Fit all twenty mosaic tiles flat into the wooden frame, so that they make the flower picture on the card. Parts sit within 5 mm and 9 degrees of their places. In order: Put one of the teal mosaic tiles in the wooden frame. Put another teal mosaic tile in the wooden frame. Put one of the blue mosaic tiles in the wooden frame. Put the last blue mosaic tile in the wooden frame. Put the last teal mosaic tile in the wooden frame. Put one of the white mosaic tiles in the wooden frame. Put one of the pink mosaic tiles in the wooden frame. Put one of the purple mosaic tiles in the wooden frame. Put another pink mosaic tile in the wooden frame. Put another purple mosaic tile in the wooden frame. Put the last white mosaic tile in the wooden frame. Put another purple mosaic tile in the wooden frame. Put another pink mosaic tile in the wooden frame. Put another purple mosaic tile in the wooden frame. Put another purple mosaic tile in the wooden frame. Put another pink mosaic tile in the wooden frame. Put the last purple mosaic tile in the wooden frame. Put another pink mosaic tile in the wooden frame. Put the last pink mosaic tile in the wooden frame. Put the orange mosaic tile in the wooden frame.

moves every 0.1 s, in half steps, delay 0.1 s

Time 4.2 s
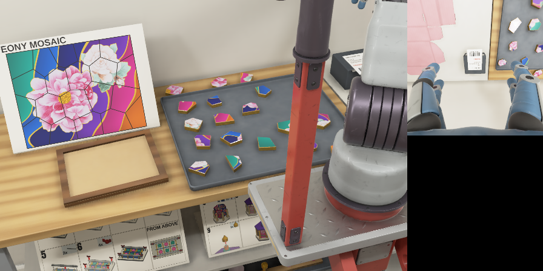C539 R623649577500600500403500475126t518426647i518574647m482574647r482426647e597553491

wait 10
B500505500
B500518500
B500532500
B500539500
B500533500
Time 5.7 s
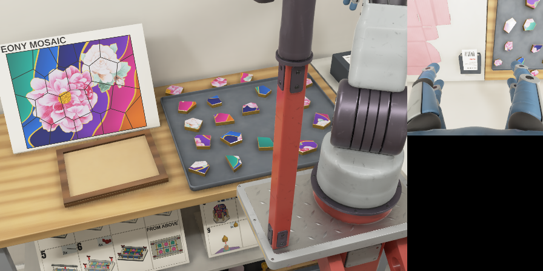C539 R615649575500600500403500475126t518426647i518574647m482574647r482426647e591553490

B500518500
hold
hold
hold
hold
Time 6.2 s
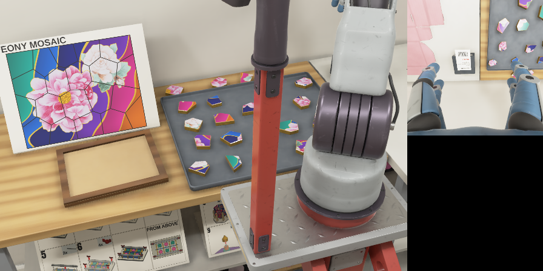C539 R608649573500600500403500475126t518426647i518574647m482574647r482426647e583553488

hold
R500506500t500501500i500499500m500499500r500501500
R497512497t500505500i500495500m500495500r500505500
R486526487t500508500i500492500m500492500r500508500
R469540474t500510500i500490500m500490500r500510500
R445556454500502500500t500510500i500490500m500490500r500510500
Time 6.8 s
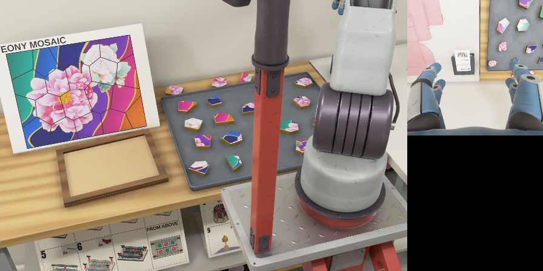C539 R607651572500600500403500475122t518431647i518569647m482569647r482431647e582553488

R421568434500504500500t500508500i500490500m500490500r500510500
R403580418500504500500t500506500i500489500m500489500r500511500
R394588411500504500500t500505500i500489500m500489500r500511500
R390594406500504500500t500506500i500489500m500489500r500511500
R390596406t500507500i500489497m500489497r500511497
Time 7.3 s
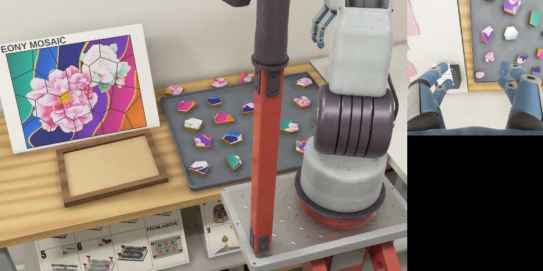C539 R587670555500600500402500478093t518444647i518553647m482553647r482447647e574547482

R390600406500504500500t500508499i500489492m500489492r500511492
R390600406t500508500i500489488m500489488r500511488
R390598406499504503500t500508496i500490486m500490486r500510486
R392594407499504503500t500509492i500496493m500496493r500504493
R399586413t500509489i500497495m500497495r500503495
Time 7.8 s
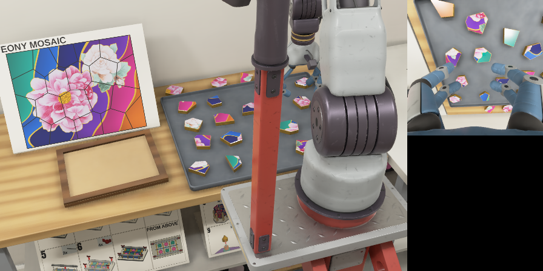C539 R558695531501600500402501481063t518456646i518534635m482534635r482466635e560549485

R409578421500502500500t500506492
R432566442501504502500t500503495
R456556463t500503496
R479540483t500503495
R491526493t500504500i500495498m500495498r500505498
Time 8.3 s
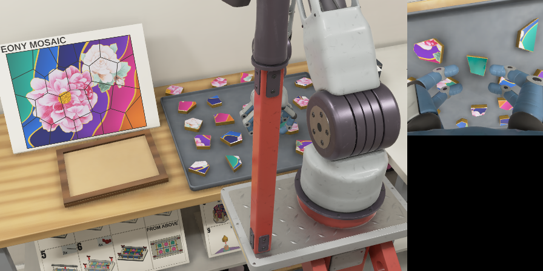C539 R538714513500600500401500484050t518465634i518531630m482531630r482469630e544558494

Rt500499501i500501500m500501500r500499500
R500504500t500501500i500499500m500499500r500501500
Rt500500497i500503501m500503501r500497501
Rt500501498
Rt500501499i500499501m500499501r500501501
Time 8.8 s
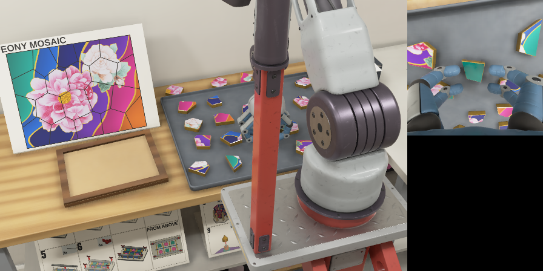C539 R537717512500600500401500484046t518468632i518530630m482530630r482470630e542561497

R502500499t500504500i500494500m500494500r500506500
R503500497500498500500t500508500i500491500m500491500r500509500
R501504497t500510500i500489500m500489500r500511500
R500508500t500511500i500488500m500488500r500512500
R500512500t500509500i500488500m500488500r500512500
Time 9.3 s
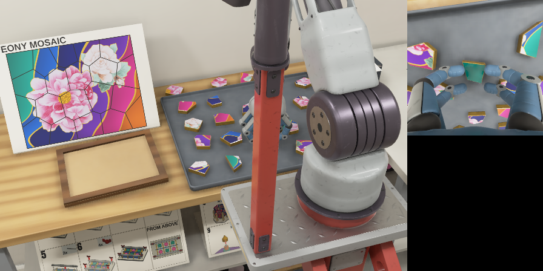C539 R537718512500600500401500483029t518477631i518522631m482522631r482478631e542561497

R500510500t500506500i500495500m500495500r500505500
R500510500t500506500i500495500m500495500r500505500
R500510500t500498499i500495498m500495498r500505498
R500510500t500504495i500485492m500485492r500515492
R500510500t500500499i500499500m500499500r500501500
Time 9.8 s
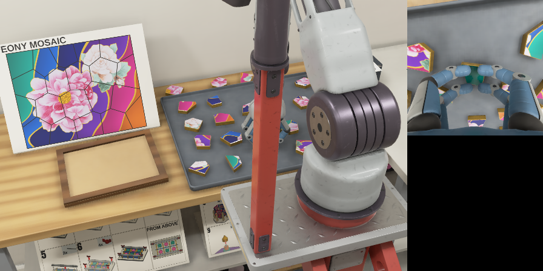C539 R538721512500600500401500483010t518485630i518511630m482511630r482489630e542563499

R500510500t500502500i500500501m500500501r500500501
R500510500t500501503i500507504m500505503r500495503
R500510500
R500510500m500503501r500497501
R500500500
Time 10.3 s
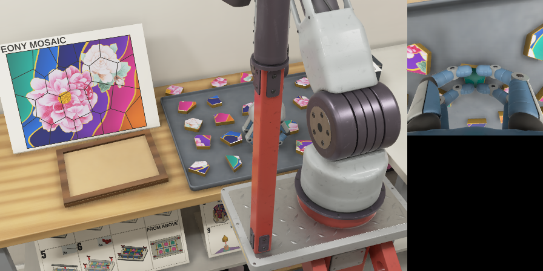C539 R538723512500600500401500483006t518488630i518510630m482510630r482490630e541565501

Ri500502502
Rt500500501i500502501m500502501
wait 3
R501498502t500497501i500503501m500503501r500497501
Rt500493501i500508500m500507500r500494500
R501496502t500489501i500510500m500510500r500491500
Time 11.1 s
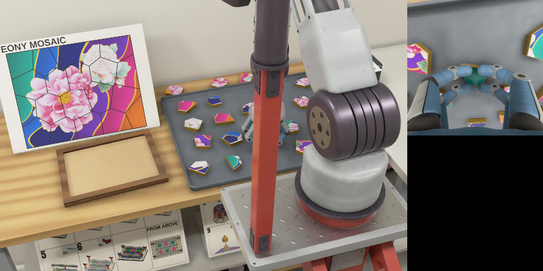C539 R538722512500600500401500483010t518487631i518513631m482513631r482487631e541565501

Rt500489500i500511500m500511500r500489500
R500496500t500489499i500511500m500511500r500488500
Rt500490499i500511500m500511500r500488500
R500500500t500493500
R500504500
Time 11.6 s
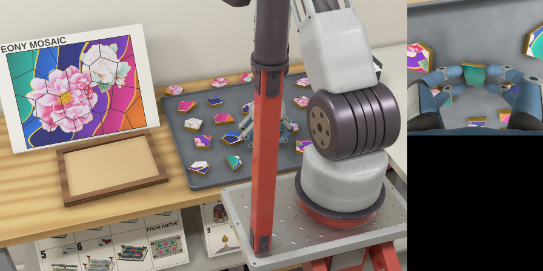C539 R538721512500600500401500483042t518470631i518529631m482529631r482471631e541564500

R500508500
R500510500
R500510500
R500506500
hold
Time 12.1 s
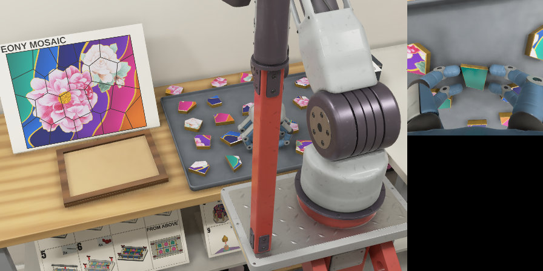C539 R538724512500600500401500483048t518468631i518532631m482532631r482468631e541566501

hold
Rt500501500i500499500m500499500r500502500
Rt500504500i500495500m500495500r500505500
hold
Ri500495500m500495500r500505500
Ri500500499m500495500r500505500
Rm500495500r500505500
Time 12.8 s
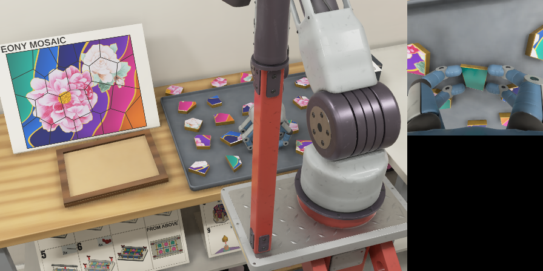C539 R538724512500600500401500483042t518471631i518528631m482527631r482474631e541566502

Rm500495500r500505500
Rm500495500r500505500
Rt500502499i500498500m500498499r500501499
Rt500504498i500495499m500495498r500504498
R500502500i500494498m500495497r500505497
Ri500495499
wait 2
R500498500
R498492501497502499500
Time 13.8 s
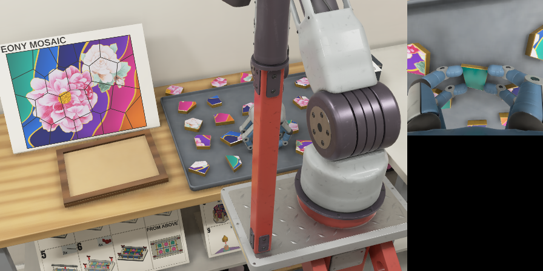C539 R538724512500600500401500483040t518473630i518528630m482523630r482478630e541566502

R498484501
R496480502t500503499i500494498m500494498r500506498
R488476498502502499500t500504499m500493497r500507497
R475474498500506500500i500493498m500492497r500508497
R453474496500512500500t500505498i500492497
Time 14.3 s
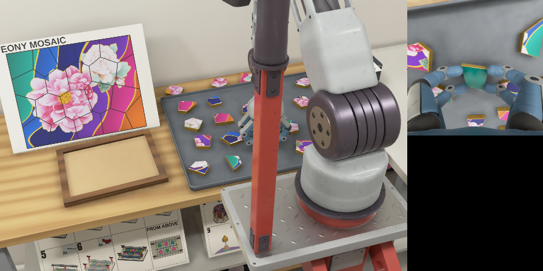C539 R536719512500600500401500485039t518473631i518528630m482522630r482478630e541563498

R434480498500518500500
R418488496500522500500
R411494495500524500500
R406498495500526500500
R406500495501526502500
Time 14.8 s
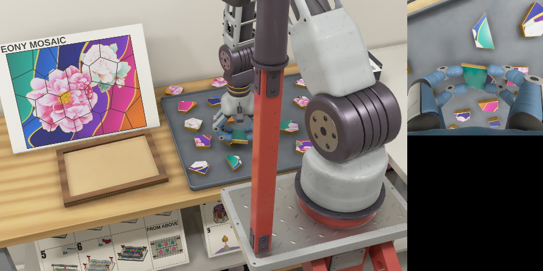C539 R517715511501600500400501503039t518473631i518528630m482522630r482478630e530560491

R406500495499526503500
R406500495498526501500
R406500495500526500500
R406500495501524502500
R406498495501524502500
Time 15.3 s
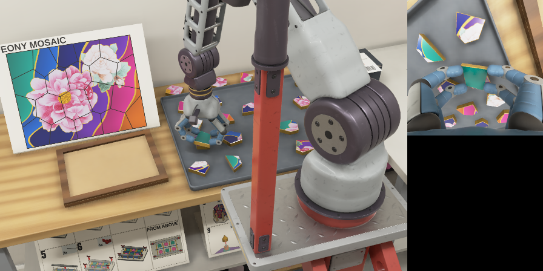C539 R493715510501600499403501526039t518473631i518528630m482522630r482478630e515563485

R407498497501526502500
R406500495500526500500
R406500495498526501500
R406500495498524501500
R407500497501524502500
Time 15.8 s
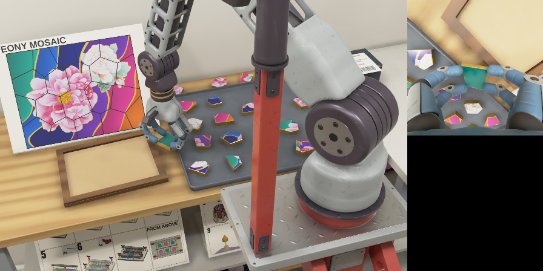C539 R469715508501600499412501547039t518473631i518528630m482522630r482478630e503568480

R407500497501526502500
R406500495501526502500
R406498495500526500500
R406498495500524500500
R407500497501524502500
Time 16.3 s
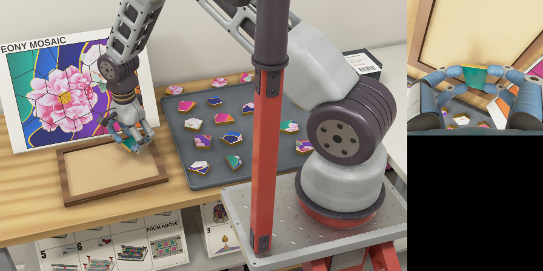C539 R445715507501600499425501566039t518473631i518528630m482522630r482478630e492575475

R406502495501526502500
R406504495500526500500
R406504495498524501500
R409506496501524502500
R413506496501524502500
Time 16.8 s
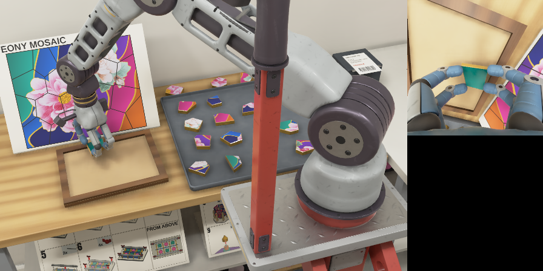C539 R420716506500600499441501581039t518473630i518528630m482522630r482478630e482587472

R426506495501520502500
R442504497501516502500
R464504498500510500500
R480504500
R494502501501502502500
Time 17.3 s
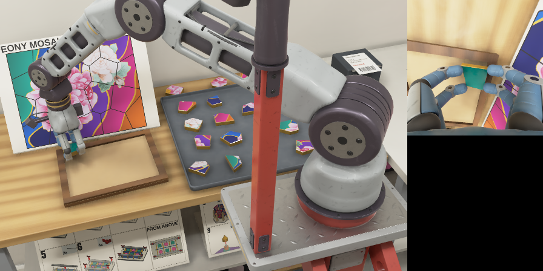C539 R405717505500600499453501589039t518473630i518528630m482522630r482478630e475599470

hold
hold
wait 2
R503504501
R503508503497498499500
R503512503
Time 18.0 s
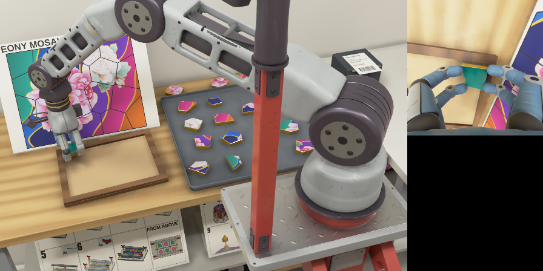C539 R405718505499600500454500589039t518473630i518528630m482522630r482478630e475600470

R503512501
R500512500
R500512500
R500510500
R498508501
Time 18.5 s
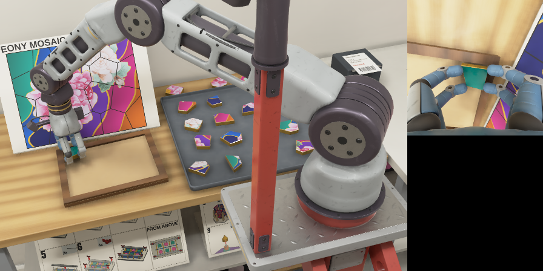C539 R406721506500600499453501588039t518473630i518528630m482522630r482478630e474602471

R496506502
R496506502
R498504501
R500500500
hold
hold
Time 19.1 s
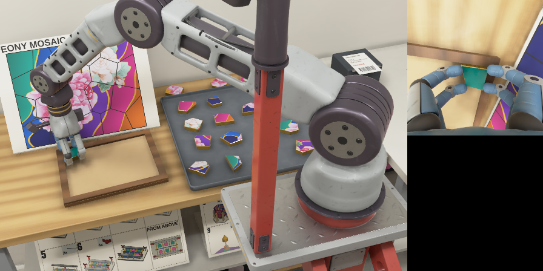C539 R405722506500600499453501588039t518473631i518527630m482522630r482477630e474603471

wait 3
Rt500504499r500509496
Rt500502500i500496499m500496499r500504499
Rt500499500i500500501m500500501r500500501
Ri500501500m500501500r500499500
R500500500
Rt500498500i500502500m500502500r500498500
Rt500498500i500503500m500503500r500497500
Rt500496500i500506504m500509500r500492500
Ri500505503m500508500
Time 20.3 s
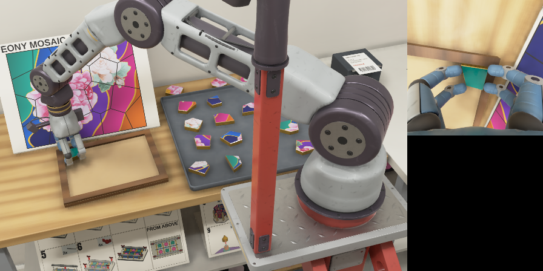C539 R405722506500600499453501588042t518471631i518529630m482524630r482475631e474603471

Rt500498500i500502501
Ri500499498
R500498500t500501500
R500496500t500501500
R500494500
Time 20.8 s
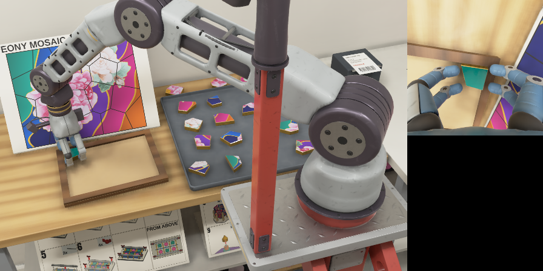C539 R405722506500600499453501588048t518468631i518532631m482531631r482468631e474603471

R503492501502500499500
R514486503502502499500
R530480504502504499500
R559474510500508500500
R587472515500512500500
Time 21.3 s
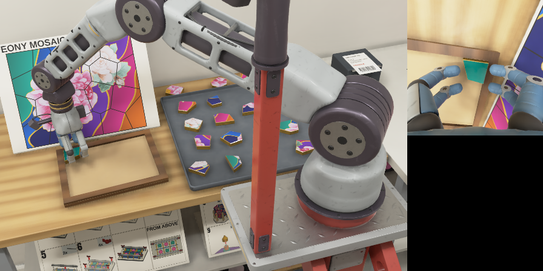C539 R408719506500600500454500589047t518468631i518532631m482532631r482468631e475599471

R615472520500516500500
R633478521500518500500
R642484521500520500500
R643492523499520498500
R643496523499518498500
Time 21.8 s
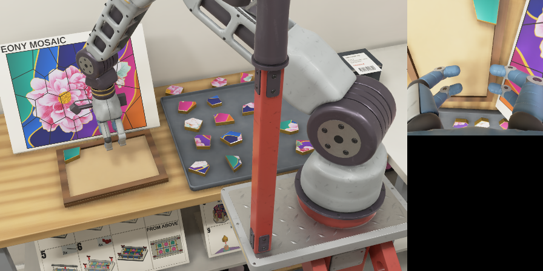C539 R437713511499600500467499594047t518468631i518532631m482532631r482468631e490579475

R643500523499518498500
R642500521499520498500
R642502521499520498500
R643500523500520500500
R643500523500520500500
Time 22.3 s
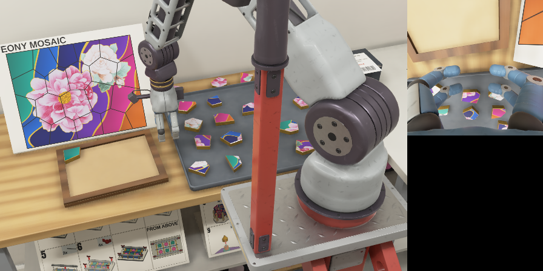C539 R474712517499600500484500599047t518468631i518532631m482532631r482468631e507567483

R643500523499520498500
R642502521501518497500
R643502523501518497500
R643504523499520498500
R643506523499520498500
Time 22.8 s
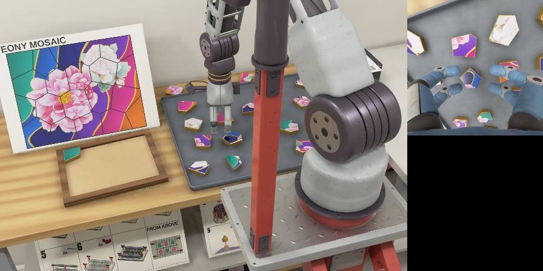C539 R511712523499600500501500600047t518468631i518532631m482532631r482468631e528561491

R642510521502520499500
R635514520502518499500
R624516520499516498500
R599514516499512498500
R570514511499510498500
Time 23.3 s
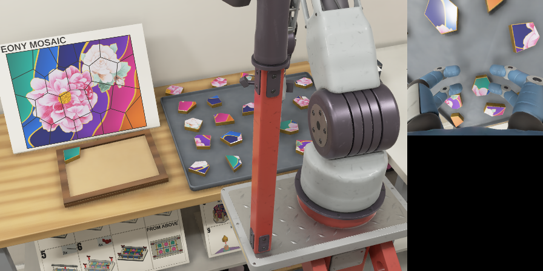C539 R546715528499600500518500598047t518468631i518532631m482532631r482468631e551562500

R538512508
R517510504
hold
hold
hold
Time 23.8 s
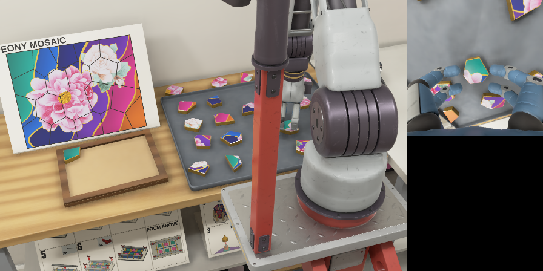C539 R556718530500600499522501598047t518468631i518532631m482532631r482468631e558564503

R501510502502500499500
R501518502
R500524500
R500522500
R500518500
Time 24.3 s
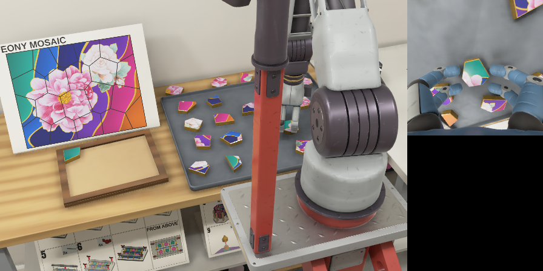C539 R556721530500600500522500598047t518468631i518532631m482532631r482468631e558566505

R500512500
hold
hold
hold
Rt500502500i500497500m500497500r500503500
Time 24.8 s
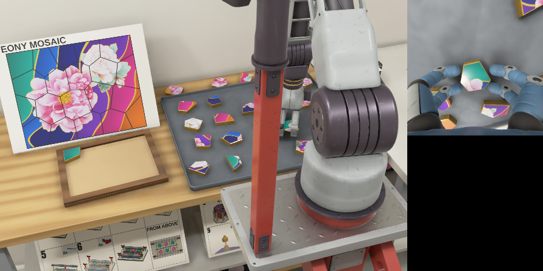C539 R556724530500600500522500598047t518468631i518532631m482532631r482468631e558568506

Rt500504500i500495500m500495500r500504500
Rr500505500
Rt500505500i500495500m500495500r500505500
Rt500505500i500495500m500495500r500505500
Ri500495500m500499500r500500499
Rt500498500i500495500
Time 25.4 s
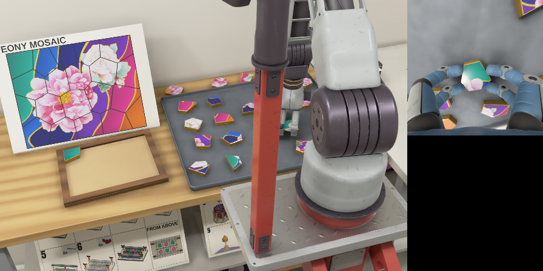C539 R556723530500600500522500598036t518474631i518525631m482528631r482473631e558568506

Rt500499499i500499499r500502499
Rt500502498i500496498m500495498r500506498
Rt500505498i500493497m500492497r500510497
Ri500492497m500491497
Rt500503499i500494498m500493498r500508498
hold
hold
Ri500494497m500493497
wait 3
R500496500
R500492500
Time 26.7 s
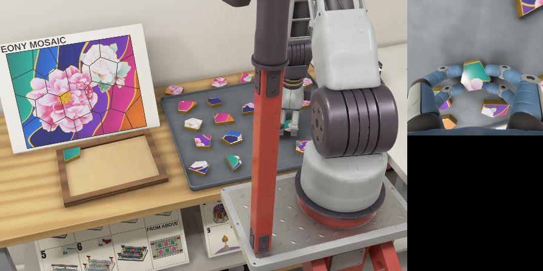C539 R556723530500600500522500598034t518473630i518524631m482527631r482472631e558568506

R500484500
R497478499
R488474497
R476474495500498500500
R456476489500496500500
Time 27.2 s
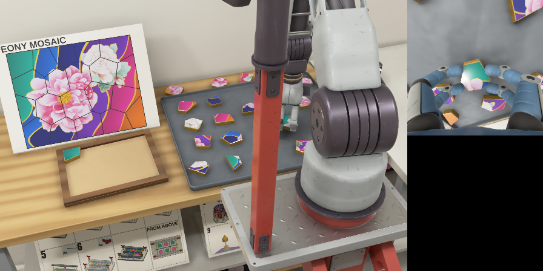C539 R555718530500600500522500598034t518473631i518524630m482527631r482472631e557565503

R436480484500496500500
R420488482500496500500
R413494481500494500500
R411498480498494501500
R411498480499494503500
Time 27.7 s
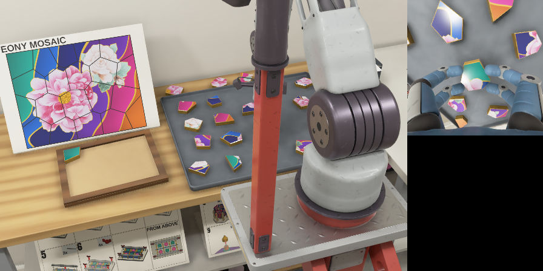C539 R536715525501600500518499598034t518473631i518524630m482527631r482472631e545561498

R411500480501494502500t500504499r500509497
R410500478500494500500
R410500478500496500500
R411500480500496500500
R411500480501494502500
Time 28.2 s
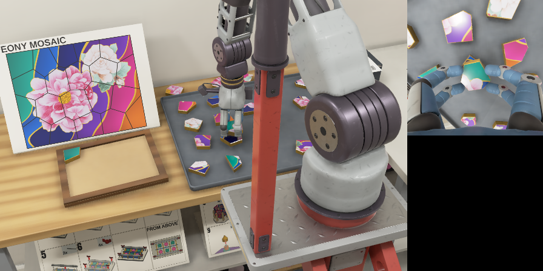C539 R513715520501600501513499599034t519473631i518524630m482527631r482472631e529562493

R411500480499494503500
R411500480498494501500
R411500480500494500500
R410500478500494500500
R411498480501494502500
